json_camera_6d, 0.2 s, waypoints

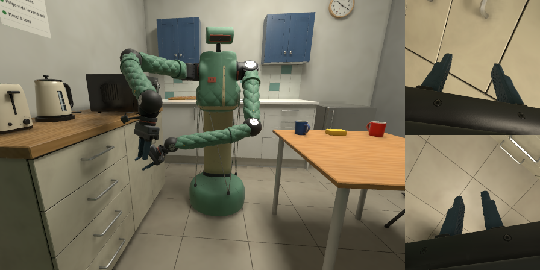R -233 79 732, -17 98 11, -69 -20 69, 26. L -353 164 1069, -85 52 0, -50 -82 -27, 60. Camera 1066, 0 -97 -24
{"right": {"position": [-0.233, 0.079, 0.732], "rotation": [-0.699, -0.044, -0.714, -0.695, -0.196, 0.692], "gripper": 0.026}, "left": {"position": [-0.353, 0.164, 1.069], "rotation": [0.140, 0.232, -0.963, -0.502, -0.822, -0.270], "gripper": 0.060}}

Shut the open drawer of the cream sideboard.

{"done": true}
